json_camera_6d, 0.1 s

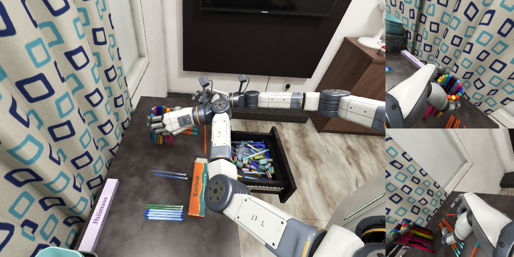R 13 -100 783, -88 45 -15, -42 -61 67, 37, tips 15 11 113, 15 83 114, 7 43 75, -10 40 66, -21 39 60. L -119 -46 667, -68 -14 72, 69 -44 57, 62, tips 15 -8 124, 21 -82 125, 4 -86 125, -13 -86 122, -28 -81 109. Camera 591, 3 -70 -71
{"right": {"position": [0.013, -0.100, 0.783], "rotation": [-0.210, -0.649, -0.732, -0.423, -0.614, 0.666], "gripper": 0.037, "thumb": [0.015, 0.011, 0.113], "index": [0.015, 0.083, 0.114], "middle": [0.007, 0.043, 0.075], "ring": [-0.010, 0.040, 0.066], "little": [-0.021, 0.039, 0.060]}, "left": {"position": [-0.119, -0.046, 0.667], "rotation": [-0.243, -0.885, -0.396, 0.694, -0.444, 0.566], "gripper": 0.062, "thumb": [0.015, -0.008, 0.124], "index": [0.021, -0.082, 0.125], "middle": [0.004, -0.086, 0.125], "ring": [-0.013, -0.086, 0.122], "little": [-0.028, -0.081, 0.109]}}

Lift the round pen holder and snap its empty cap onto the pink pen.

{"right": {"position": [0.013, -0.100, 0.783], "rotation": [-0.210, -0.648, -0.732, -0.423, -0.614, 0.666], "gripper": 0.037, "thumb": [0.015, 0.011, 0.113], "index": [0.015, 0.083, 0.114], "middle": [0.007, 0.043, 0.074], "ring": [-0.010, 0.041, 0.066], "little": [-0.021, 0.039, 0.060]}, "left": {"position": [-0.117, -0.046, 0.667], "rotation": [-0.244, -0.886, -0.395, 0.694, -0.444, 0.567], "gripper": 0.047, "thumb": [0.015, -0.030, 0.122], "index": [0.021, -0.071, 0.124], "middle": [0.004, -0.078, 0.124], "ring": [-0.013, -0.083, 0.122], "little": [-0.028, -0.081, 0.109]}}
